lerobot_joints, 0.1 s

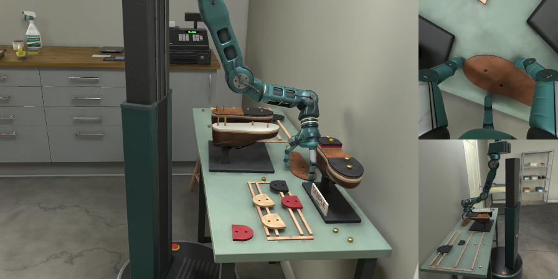R joints -18 16 64 -40 -82 -84, 460 52 26, 0 0 -100, -32 95 0, 109, tips 0 -63 153, 54 31 152, -54 31 153. Torso joints 823. Base. Camera 384 -1273 657, -19 90 -39, 97 22 3
{"j1.pos": -18.2, "j2.pos": 15.6, "j3.pos": 64.1, "j4.pos": -40.2, "j5.pos": -81.9, "j6.pos": -83.5, "grip.pos": 73, "thumb_x.pos": 0.0, "thumb_y.pos": -62.6, "thumb_z.pos": 152.5, "index_x.pos": 54.1, "index_y.pos": 31.2, "index_z.pos": 152.5, "middle_x.pos": -54.4, "middle_y.pos": 31.4, "middle_z.pos": 152.7, "t1.pos": 823.2, "forward.pos": 0.0, "left.pos": 0.0, "turn_left.pos": 0.0}

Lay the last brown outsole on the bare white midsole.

{"j1.pos": -18.2, "j2.pos": 16.2, "j3.pos": 61.5, "j4.pos": -40.5, "j5.pos": -80.2, "j6.pos": -82.0, "grip.pos": 74, "thumb_x.pos": 0.0, "thumb_y.pos": -62.8, "thumb_z.pos": 152.5, "index_x.pos": 54.3, "index_y.pos": 31.6, "index_z.pos": 152.5, "middle_x.pos": -54.8, "middle_y.pos": 31.5, "middle_z.pos": 152.7, "t1.pos": 823.2, "forward.pos": 0.0, "left.pos": 0.0, "turn_left.pos": 0.0}
